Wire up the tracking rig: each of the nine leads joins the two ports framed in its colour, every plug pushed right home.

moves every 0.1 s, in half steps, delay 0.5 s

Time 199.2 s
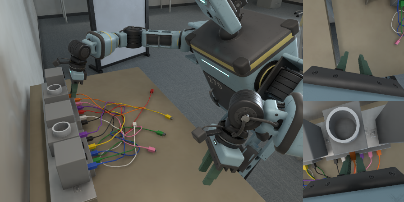C532 R413640485473596489459499591016e478594549 L537626357470596498492499600032e625585337

R500500500
hold
hold
hold
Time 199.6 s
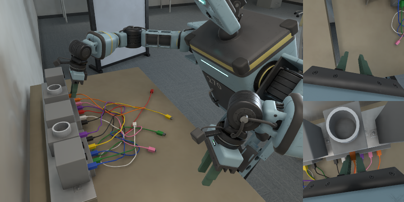C532 R413640485471595488459499591016e478594550 L536627356471596498492499600032e625585337

hold
R502500504
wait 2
R502500504500500500516 L492504516500508500500
R504498505 L483512534501520503500
R514484509 L472520560500534504500
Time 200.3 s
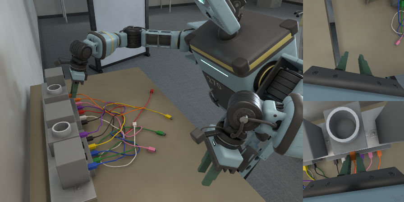C532 R413640485471595488459499591016e478594551 L536627356471596498492499600032e625585337

R526472512 L461528581500546504500
R539466520500498500500e512478538 L452532599501556506500e430482499
R550466529501494498500 L446536608503560507500e416480502
R570470546501488498500 L447536611503562507500e407486505
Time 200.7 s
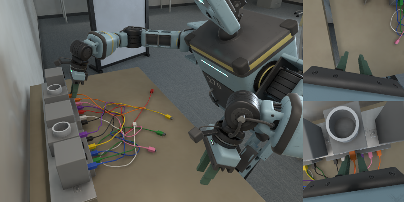C532 R413640486470595487459499591030e478594552 L535627359470596500497499600032e624585337

R588478560499482497500 L448538609504562505500e398494512
R597482568499478497500 L450536610504562505500e394500518
R601486573501476498500 L450536610506564506500e391510526
R599486572501476498500 L450536610506564506500e388516536
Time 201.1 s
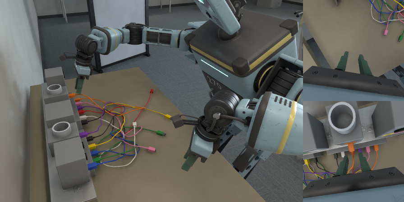C532 R420635489470595487458499591032e480592558 L526634377469594511532500595032e614582336

R595486567500478496500 L452536607507560504500e391522542
R580488557500480496500 L454532599505556503500e398524549
R565492548501484498500 L460530586505550503500e411528551
R544492532501488498500 L468524570505540503500
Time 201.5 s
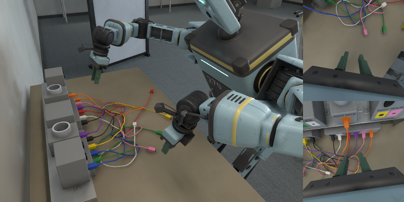C532 R439630502473595484446499584032e488590576 L515642401475593527572499569032e592580339

R529496518501492498500 L475518555503532502500
R514500509 L484512537503522502500
L491508522502514501500
L495504511
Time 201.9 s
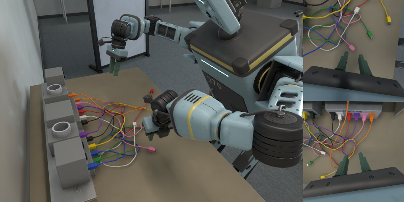C532 R456628515477595481435500576032e502591593 L506648421486591538593499536032e568585348

hold
hold
hold
hold
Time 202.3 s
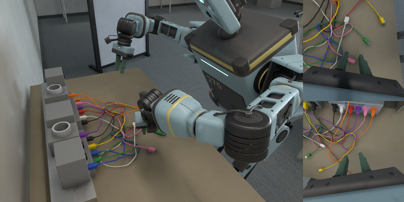C532 R463627520479596480430500572032e508591599 L500653434496590543599500510032e556590356

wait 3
B500498500
B501494500
B501487500
B502481499
B502475499
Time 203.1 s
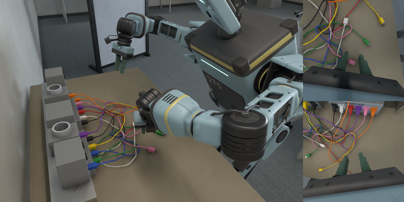C532 R463627519479596480430500572032e508591599 L499653435496590543600500509032e555591358

B503471499
B503468500
R498500499 B503466500
B503465499
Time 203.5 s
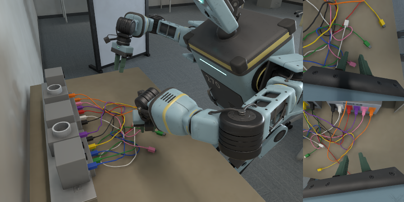C532 R461627522479596480430500572032e506591601 L498653438496590543600500509032e553591360

B503466499
B503469499
B503473500
B502478500
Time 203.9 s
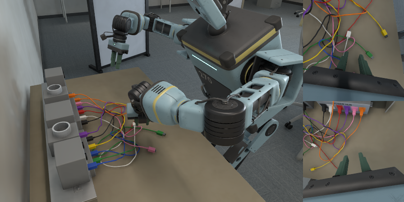C532 R455627534479596480431500572032e501591612 L491653450496590543600500509032e547591370

B502483500
B501489499
hold
hold
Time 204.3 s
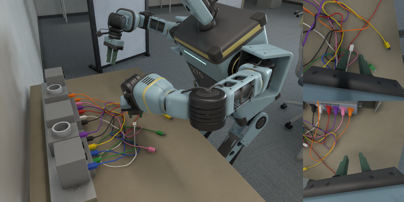C532 R449627546479596480431500572032e494591625 L485653461497590543600500508032e540591384

hold
hold
hold
L502518501496502500492
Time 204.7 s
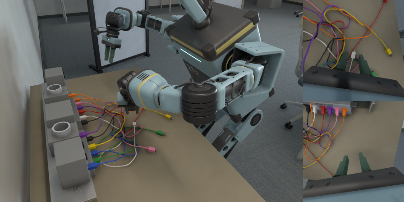C532 R444627553479596480431500572032e490591632 L480653469497590543600500508032e536591390

L506538499491502499500
L507550500488504500500
L506552502488504500500
L504550500491502499500
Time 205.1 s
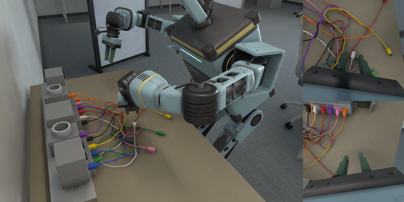C532 R445627553479596480431500572032e490591632 L481653468497590543600500508032e536591390

L503542499e493510507
L503530499
L500520500
L500512500
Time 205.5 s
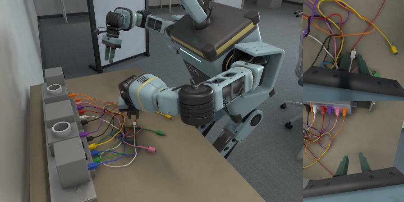C532 R445627553479596480431500572032e490591632 L482661468498593537600500506024e534593392

hold
hold
L500500500499500502484
hold
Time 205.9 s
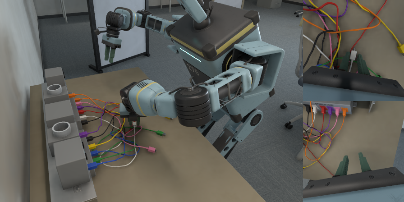C532 R445627553479596480431500572032e490591632 L482669468498594535600500505024e532595394

hold
hold
hold
hold
L500478500
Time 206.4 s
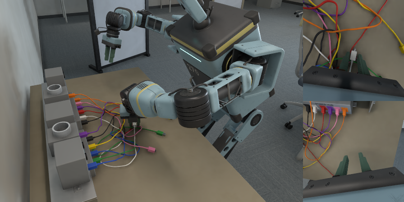C532 R445627553479596480431500572032e490591632 L482670468498594535600500505021e532596394

L496456500500498500500
L487446499501486498500
L473446497501472498500
L455454496501456498500e496464507
L445464494502442501500
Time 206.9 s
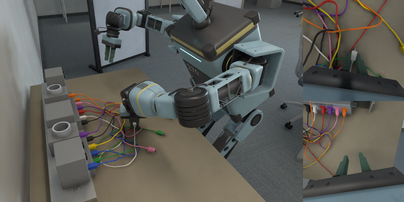C532 R445627553479596480431500572032e490591632 L482670468498594534600500505016e532596394

L440472493503436502500
L440472493503436502500
L439470492502436501500e487468520
L438470489502436501500e482466529
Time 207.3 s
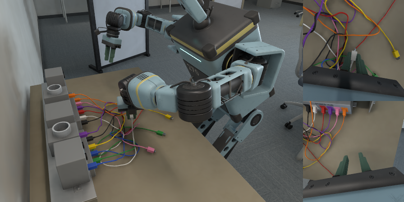C532 R445627553479596480431500572032e490591632 L478658468493594534598500520016e532591394

L440470490501436503500e484464530
L441472489501434503500e479468537
L441470489502434504500e477474540
L444472488502436504500e479476541
